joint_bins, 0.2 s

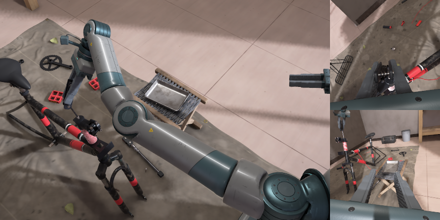R joints 25 23 -13 101 -94 66 -28, 649 -87 586, 33 91 -26, 85 -41 -33, 45. L joints 81 53 -61 45 30 -115 76, 565 798 695, -39 52 -76, 92 28 -27, 28. Torso joints 342. Camera -166 537 1596, 58 -7 -81, -11 -99 1

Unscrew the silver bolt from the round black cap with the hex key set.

128 128 128 128 128 128 128 89 125 136 131 145 132 129 122 0 128
